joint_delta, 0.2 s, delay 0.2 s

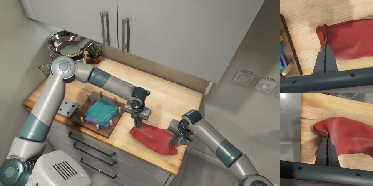R joints 113 53 -109 115 -74 77 -121, 542 -255 73, 1 14 -99, 0 99 14, 2. L joints 114 10 -109 99 -69 70 81, 549 -45 73, 2 -4 -100, -1 -100 4, 2. Torso joints 651. Base. Camera 17 -230 1092, 57 20 -79, 41 -91 6

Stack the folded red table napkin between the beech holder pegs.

R500500500500500500500498 L487493491499488490505502 B500500500
